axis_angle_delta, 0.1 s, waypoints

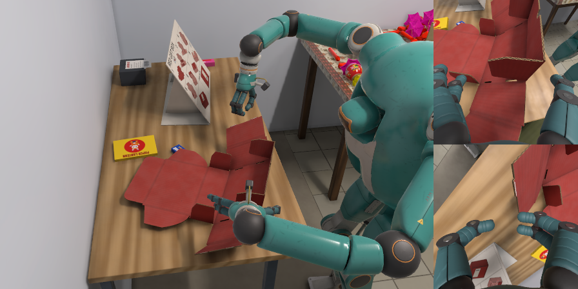R 434 -248 136, 10 17 -98, 64 75 20, 34, tips 0 -26 130, 12 26 131, -12 25 131. L 503 163 118, -14 -80 -58, -97 22 -7, 126, tips 0 85 138, 12 -97 134, -12 -77 144. Base. Camera 674 889 915, -10 -78 -62, -99 13 0

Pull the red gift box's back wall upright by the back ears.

right position: 2.4 3.9 4.4; rotation: -0.50 0.07 0.86 14.9; gripper: 3.5; index: 0.0 0.0 0.0; middle: 0.0 0.1 0.0
left position: 0.0 0.0 0.1; rotation: 0.20 -0.15 0.97 0.1; thumb: 0.0 0.1 0.0; index: 0.0 0.0 0.0; middle: 0.0 0.1 0.1
base: 0.0 0.0 0.0
